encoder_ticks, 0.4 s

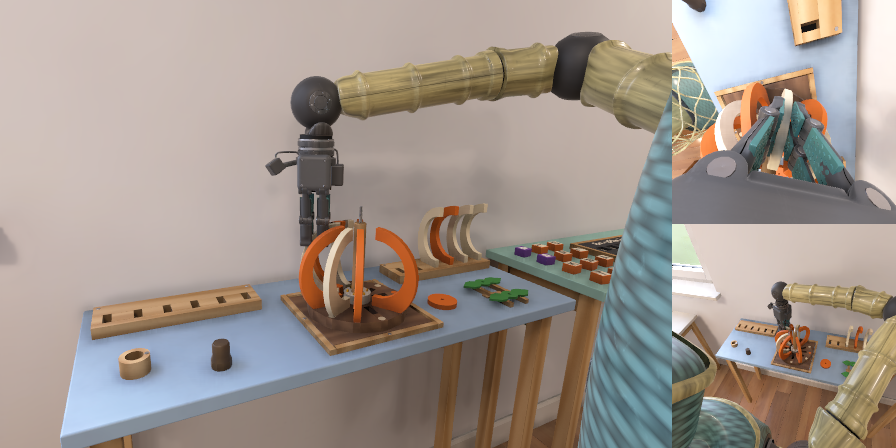R joints 113 35 70 107 -74 -79 16, 706 -77 149, 0 -1 -100, 77 -63 0, 11. Torso joints 511. Camera 106 321 348, 78 -58 -24, -59 -81 3
3336,2449,2843,3260,1211,1144,2225,11,511

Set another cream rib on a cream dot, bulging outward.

3335,2449,2842,3259,1210,1144,2224,22,511
